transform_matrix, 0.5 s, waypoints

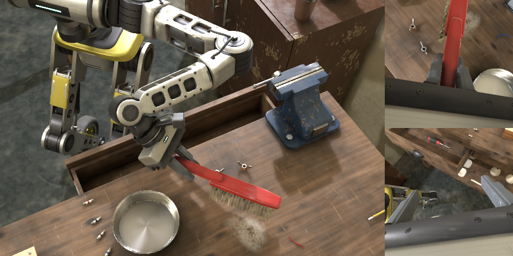R 328 -84 1114, 11 74 -66, 99 -6 10, 110. L 391 484 969, 6 71 -70, 100 -8 0, 22. Camera 852 630 1862, -53 -17 -83, -32 95 1
right matrix: -0.032 0.993 0.113 0.328 0.666 -0.063 0.743 -0.084 0.745 0.100 -0.659 1.114; gripper: 0.110
left matrix: 0.055 0.997 0.059 0.391 0.700 -0.081 0.710 0.484 0.712 0.002 -0.702 0.969; gripper: 0.022

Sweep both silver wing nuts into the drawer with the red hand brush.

right matrix: -0.032 0.993 0.113 0.328 0.666 -0.063 0.743 -0.084 0.745 0.099 -0.659 1.114
left matrix: -0.193 0.962 -0.192 0.413 0.665 0.272 0.696 0.504 0.722 0.006 -0.692 0.970; gripper: 0.000
